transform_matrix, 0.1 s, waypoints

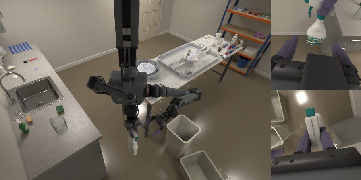R 481 81 343, 19 10 -98, 50 -87 0, 28. L 427 194 325, 43 -75 -50, -87 -50 0, 94. Base. Camera 1094 108 1324, -73 -3 -68, -6 100 2
right matrix: 0.846 0.499 0.186 0.481 0.489 -0.866 0.103 0.081 0.212 0.004 -0.977 0.343; gripper: 0.028
left matrix: 0.250 -0.866 0.433 0.427 -0.435 -0.500 -0.748 0.194 0.865 -0.001 -0.502 0.325; gripper: 0.094
base: 0.000 0.000 0.000

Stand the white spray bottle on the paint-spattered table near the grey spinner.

right matrix: 0.844 0.504 0.184 0.481 0.493 -0.864 0.104 0.081 0.211 0.003 -0.977 0.345; gripper: 0.000
left matrix: 0.248 -0.867 0.433 0.427 -0.426 -0.499 -0.755 0.194 0.870 0.003 -0.493 0.326
base: -0.076 0.056 0.196
